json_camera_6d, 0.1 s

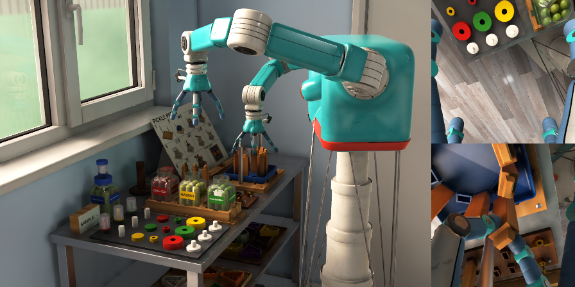R 143 29 2101, 2 96 27, 2 27 -96, 11, tips 0 -12 122, 84 0 118, 0 12 122, -76 0 121. L -53 -81 1650, 2 96 27, 5 -27 96, 126, tips 0 73 123, 73 0 123, 0 -73 123, -73 0 123. Base. Camera 732, -1 -96 -27
{"right": {"position": [0.143, 0.029, 2.101], "rotation": [1.000, -0.024, 0.012, 0.018, 0.273, -0.962], "gripper": 0.011, "thumb": [0.000, -0.012, 0.122], "index": [0.084, 0.000, 0.118], "middle": [0.000, 0.012, 0.122], "ring": [-0.076, 0.000, 0.121]}, "left": {"position": [-0.053, -0.081, 1.650], "rotation": [-0.999, 0.003, 0.049, 0.047, -0.268, 0.962], "gripper": 0.126, "thumb": [0.000, 0.073, 0.123], "index": [0.073, 0.000, 0.123], "middle": [0.000, -0.073, 0.123], "ring": [-0.073, 0.000, 0.123]}, "base": [0.000, 0.000, 0.000]}

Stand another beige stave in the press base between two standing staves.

{"right": {"position": [0.143, 0.031, 2.111], "rotation": [0.997, -0.032, 0.073, 0.079, 0.263, -0.962], "gripper": 0.000, "thumb": [0.000, -0.002, 0.116], "index": [0.084, 0.000, 0.118], "middle": [0.000, -0.003, 0.114], "ring": [-0.076, 0.000, 0.121]}, "left": {"position": [-0.053, -0.081, 1.650], "rotation": [-0.999, 0.002, 0.049, 0.047, -0.268, 0.962], "gripper": 0.126, "thumb": [0.000, 0.073, 0.123], "index": [0.073, 0.000, 0.123], "middle": [0.000, -0.073, 0.123], "ring": [-0.073, 0.000, 0.123]}, "base": [0.000, 0.000, -0.001]}
